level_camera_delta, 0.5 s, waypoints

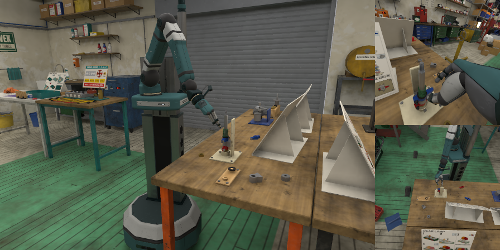R 137 304 1135, 53 85 5, 8 0 -100, 22, tips 15 21 125, 15 72 126, 7 43 73. Base. Camera 471, -1 26 97, 100 2 0

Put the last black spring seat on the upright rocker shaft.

R492492498500502500500t500500500i500499500m500500501 B500500500
